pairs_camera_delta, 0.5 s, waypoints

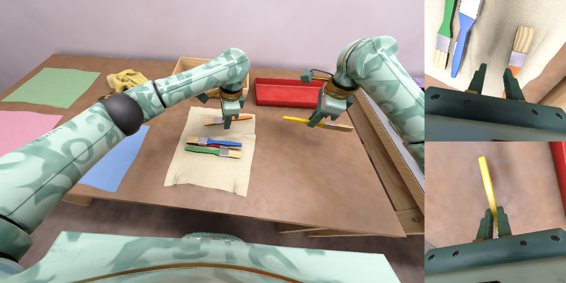R 330 -66 504, 2 53 85, 40 -78 49, 10. L 51 -73 558, -1 55 83, -8 -83 55, 33. Base. Camera 481, 0 -54 -84

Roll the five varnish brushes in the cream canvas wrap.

R: position x=+0 y=+0 z=+0 grip=-2 | L: position x=+23 y=-26 z=+43 rotation rx=+0.4 ry=-2.7 rz=-4.4 | base forward=+0 left=+0 turn_left=+0.0
